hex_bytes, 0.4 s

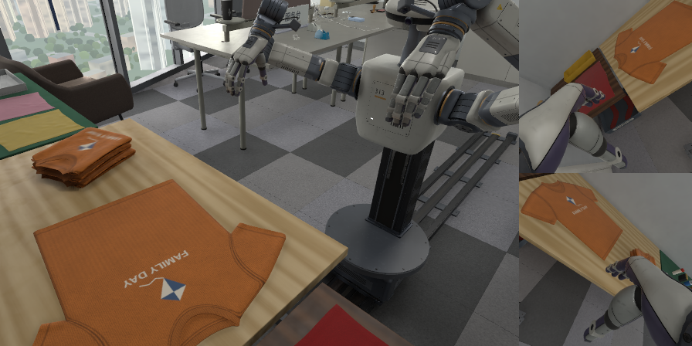R -26 362 1010, 0 100 0, -71 0 -71, 96, tips 15 -12 123, 21 106 124, 4 106 125, -13 107 122, -28 104 102. L 290 280 658, 0 100 0, 71 0 71, 96, tips 15 12 123, 21 -106 124, 4 -106 125, -13 -107 122, -28 -104 102. Base. Camera 1387, 0 55 84, 100 0 0

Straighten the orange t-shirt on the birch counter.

8008008008008008000008008008008008008008008008008008008008008008008008008008008008000008008008008008008008008008008008008008008008008737FF7EF
